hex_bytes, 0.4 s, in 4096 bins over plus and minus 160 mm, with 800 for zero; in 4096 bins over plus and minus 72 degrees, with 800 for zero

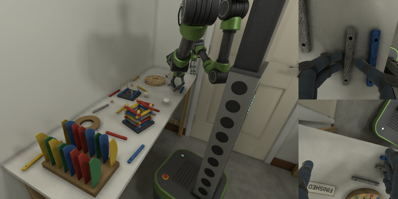R 390 479 1383, 0 100 0, -10 0 -99, 126, tips 0 -75 145, 12 75 147, -12 74 147. L 257 579 1242, 0 100 0, 88 0 -48, 22, tips 0 20 145, 12 -20 146, -12 -19 146. Base. Camera 1381, 3 50 87, 100 -5 0

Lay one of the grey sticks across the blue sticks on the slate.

80080080080080080000A8008008008008008008008008008048028087FF80B800EE98007BC800800835800800824800800800800
